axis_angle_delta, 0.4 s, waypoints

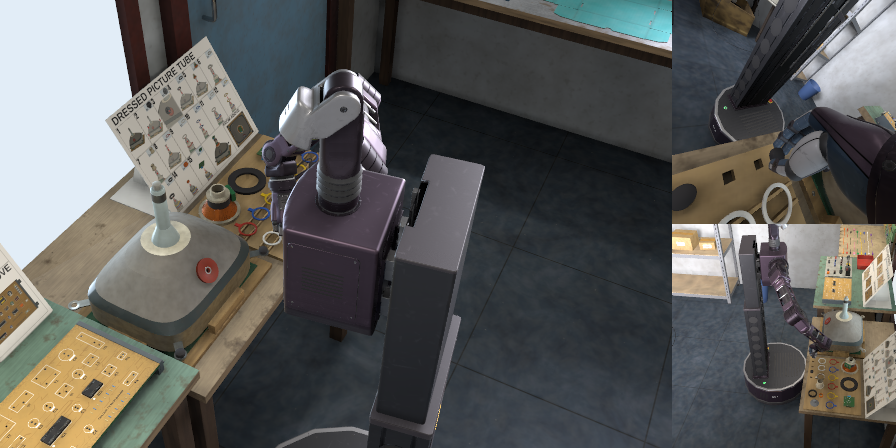R 264 -391 756, 0 0 -100, -47 88 0, 13, tips 13 25 105, 20 51 105, 6 51 105, -8 35 48, -18 34 43. Base. Camera -175 834 2067, 19 -69 -70, -96 -29 3

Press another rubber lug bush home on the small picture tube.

position: 0.8 4.8 5.9; rotation: 0.01 0.02 -1.00 16.9; gripper: 0.0; thumb: 0.1 1.4 -0.4; index: -0.1 -0.7 -0.2; middle: 0.0 -0.6 -0.2; ring: 0.0 0.0 0.0; little: 0.0 0.1 0.0
base: 0.0 0.0 0.0
